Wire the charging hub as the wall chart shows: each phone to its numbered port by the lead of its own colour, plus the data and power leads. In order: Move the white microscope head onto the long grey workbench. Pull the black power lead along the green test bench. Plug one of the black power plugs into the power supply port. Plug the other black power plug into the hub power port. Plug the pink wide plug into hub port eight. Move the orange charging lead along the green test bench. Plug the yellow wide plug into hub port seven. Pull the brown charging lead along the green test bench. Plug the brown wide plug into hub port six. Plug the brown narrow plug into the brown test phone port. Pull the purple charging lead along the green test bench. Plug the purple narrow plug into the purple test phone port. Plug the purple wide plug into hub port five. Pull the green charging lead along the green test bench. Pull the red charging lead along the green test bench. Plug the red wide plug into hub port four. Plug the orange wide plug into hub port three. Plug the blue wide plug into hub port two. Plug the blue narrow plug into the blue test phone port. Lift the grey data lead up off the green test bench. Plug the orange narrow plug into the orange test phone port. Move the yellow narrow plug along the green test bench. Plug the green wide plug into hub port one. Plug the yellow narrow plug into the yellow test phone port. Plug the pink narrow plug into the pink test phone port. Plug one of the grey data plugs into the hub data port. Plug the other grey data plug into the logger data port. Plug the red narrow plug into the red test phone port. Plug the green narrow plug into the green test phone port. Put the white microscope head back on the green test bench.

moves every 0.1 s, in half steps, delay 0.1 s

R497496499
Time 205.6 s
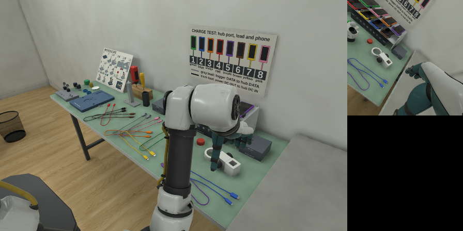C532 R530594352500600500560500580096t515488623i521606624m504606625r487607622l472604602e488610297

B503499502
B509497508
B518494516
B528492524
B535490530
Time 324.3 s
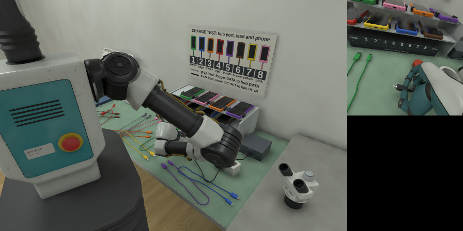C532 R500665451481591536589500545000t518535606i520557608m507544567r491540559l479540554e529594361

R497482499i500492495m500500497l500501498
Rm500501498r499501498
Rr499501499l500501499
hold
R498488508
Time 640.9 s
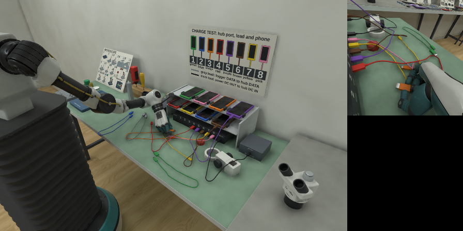C532 R490674487544590498496500400002t518536605i518564606m507543573r490540565l478539559e411613463

R497500499t502515491m500500497r500500497l501501497
R497492499i502485493m500500497r500500497l501501497
R497482499m500500497r500500497
R494464499i502484492m500500497r500500497l500500498
R493450497t501516490m500500497r500501497l500500498
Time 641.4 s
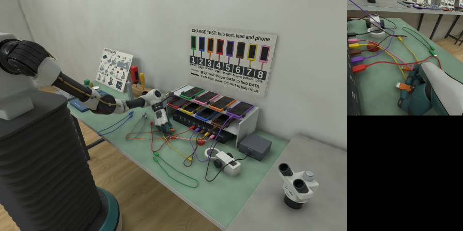C532 R490672487544590498496500400002t519536606i518563607m507543568r490540561l479540555e411613462

R493446497
R494454499m500500497r500501498l500501498
R497472499
hold
Rm500501499r500501499l500501499
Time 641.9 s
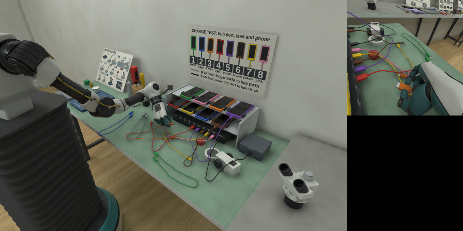C532 R489662487544590498496500400002t519536606i518563607m507543564r490541557l478541552e411615459

R497496499
hold
Rr499501499
R499494498
R502476499500494500500
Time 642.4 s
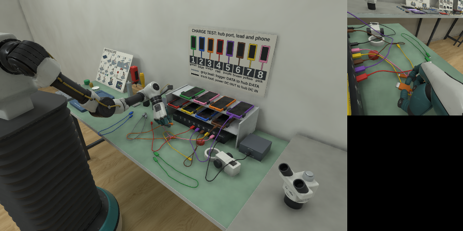C532 R489662487544590498496500400002t519536606i518563607m507544563r490542556l478542551e411615459

R506460498500486500500
R513468494500478500500
R520486494500470500500
R522500493500466500500
R521504496500466500500
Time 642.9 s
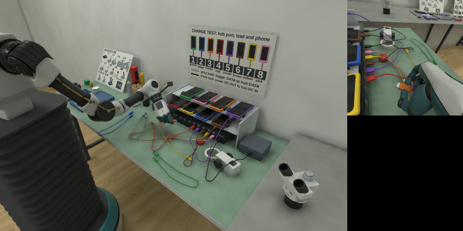C532 R493657486543590507515500401002t519536606i518563607m507544563r489543556l478542551e412617453

R521504496500466500500
R523502494502464499500
R522504493502464499500
R522504493500466500500
R520504494500466500500
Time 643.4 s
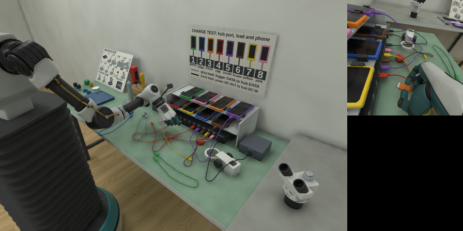C532 R499660486538590520546500411002t519536606i518563607m507544563r489543556l478542551e413619441

R521504496500466500500
R528512498502466499500
R529522504502468499500
R527534508500478500500
R522538514500488500500
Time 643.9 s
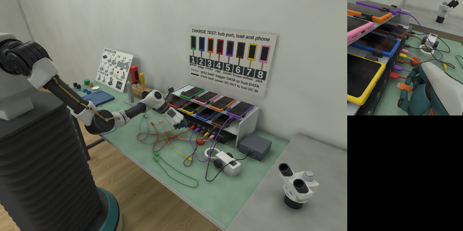C532 R506664486531590531571500429002t519536606i518563607m507544563r489543556l478542551e416618432

R511524512
hold
hold
hold
hold
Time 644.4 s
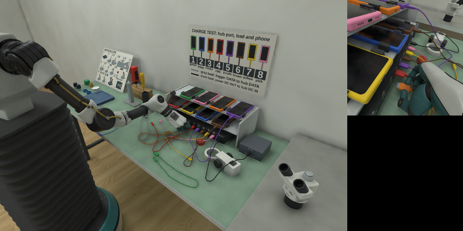C532 R509669488530590532573500431002t519536606i518563607m507544563r489543556l478542551e416618435

hold
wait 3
R503496505498500497500
R508496509496500493500
R508494512
R507496510
